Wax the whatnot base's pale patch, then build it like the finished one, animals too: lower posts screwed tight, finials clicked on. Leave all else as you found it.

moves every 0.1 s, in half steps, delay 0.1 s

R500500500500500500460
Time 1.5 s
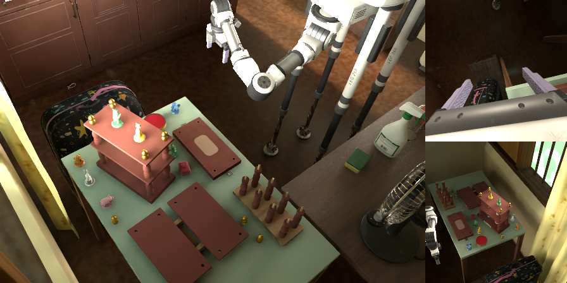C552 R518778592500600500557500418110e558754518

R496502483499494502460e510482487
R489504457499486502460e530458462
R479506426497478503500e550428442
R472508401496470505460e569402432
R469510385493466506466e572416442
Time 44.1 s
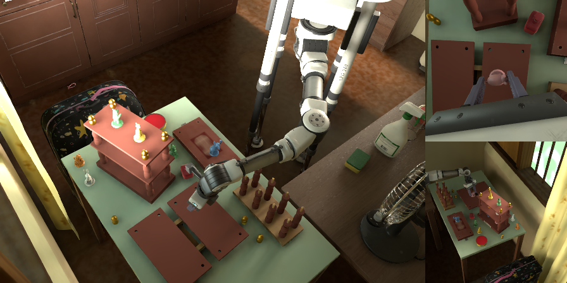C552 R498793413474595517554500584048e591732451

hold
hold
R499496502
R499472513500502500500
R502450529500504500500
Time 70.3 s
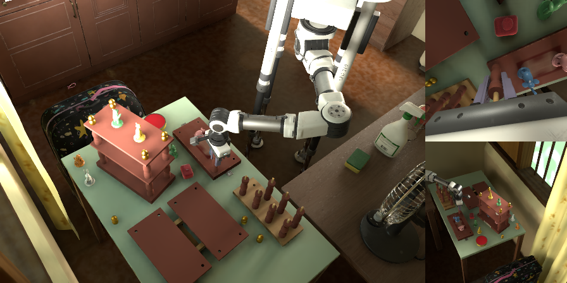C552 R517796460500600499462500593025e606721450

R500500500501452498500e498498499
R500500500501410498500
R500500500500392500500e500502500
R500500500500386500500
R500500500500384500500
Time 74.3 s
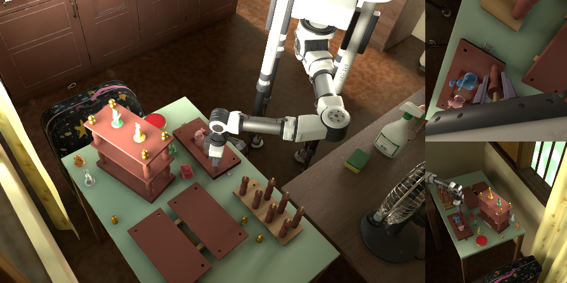C552 R518796460501600500465500406024e607725450

R497500501501618503500
R497500501502618501500e498490499
R497498501502618501500
R497498501502618501500e498490499
R497498501502616501500
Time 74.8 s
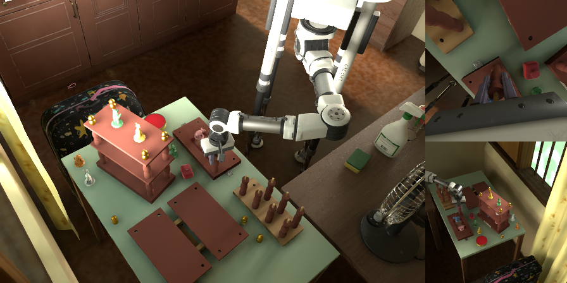C552 R517797460500600499403500476024e607724450

R497498501502616501500e498488499
R497498501502618501500
R497498501502620501500e498490499
R499498502500618500500
R497500501499606502500
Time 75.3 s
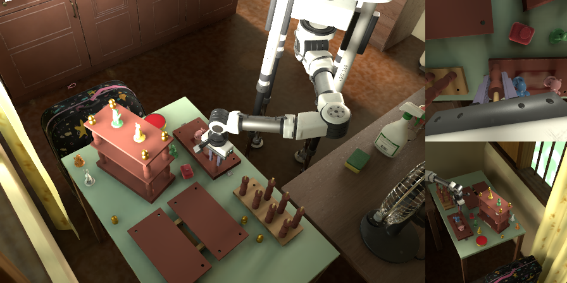C552 R517796460501600500432500573025e606722450

R499500502501586503500e503498499
R499500502502554501500
hold
hold
hold
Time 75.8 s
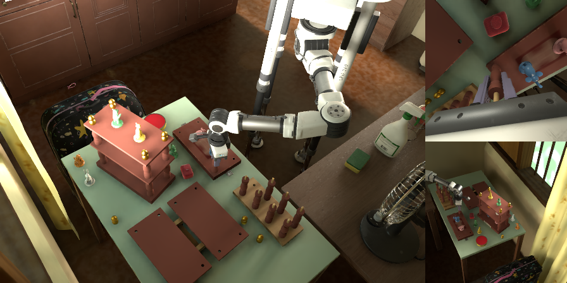C552 R517796460500600500476500597024e606721449

R500500500500502500518
hold
hold
hold
hold
hold
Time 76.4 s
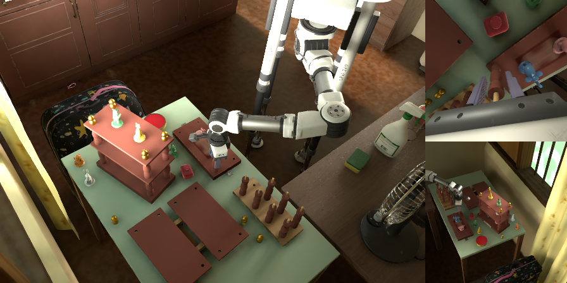C552 R517796460500600500477500597042e606721450

R500500500
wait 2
R500472500
R500440500500498500500
R505408498500492500500e512452502
R514392492500482500500e519442505
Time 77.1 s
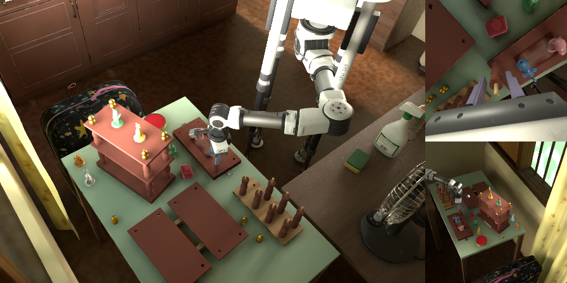C552 R517788460500600500475500597042e606718450

R537400478500462500500e541444510
R563424464500444500500e565454514
R587458452502434501500e589470519
R601486445502430501500e598484525
R607498439500428500500e602494531
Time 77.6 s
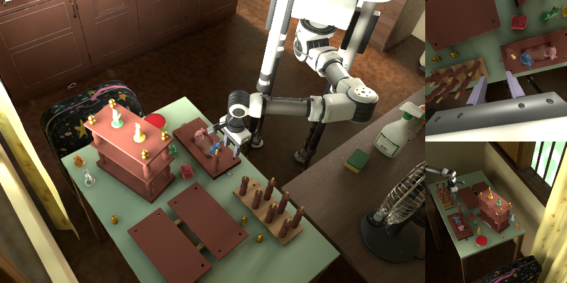C552 R532768451499600500436500577042e621705453

R609500439501428498500e596496535
R607500439501428498500e588494538
R604508442501428498500e577496538
R583538453500428500500e557506531
R555568468500432500500
